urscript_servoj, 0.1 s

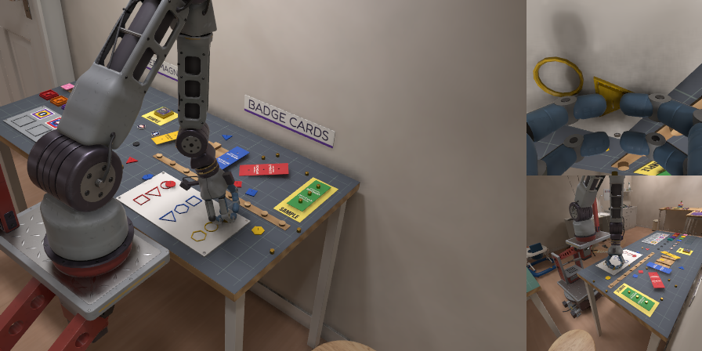R joints -2 40 144 -126 23 100, 628 -69 816, 18 -31 -93, 88 47 1, 10, tips 18 -13 130, 18 13 130, -18 12 130, -18 -12 130. Torso joints 448. Base. Camera -138 -694 1657, 67 46 -58, 59 -80 5
servoj([-0.0283, 0.6949, 2.5098, -2.1978, 0.4026, 1.7511])
rq_move(235)
set_thumb([0.018, -0.013, 0.130])
set_index([0.018, 0.013, 0.130])
set_middle([-0.018, 0.012, 0.130])
set_ring([-0.018, -0.012, 0.130])
set_torso([0.448])
set_base([0.000, 0.000, 0.0000])

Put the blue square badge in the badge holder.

servoj([-0.0283, 0.6853, 2.5119, -2.1832, 0.3983, 1.7355])
rq_move(230)
set_thumb([0.018, -0.014, 0.130])
set_index([0.018, 0.014, 0.130])
set_middle([-0.018, 0.013, 0.130])
set_ring([-0.018, -0.013, 0.130])
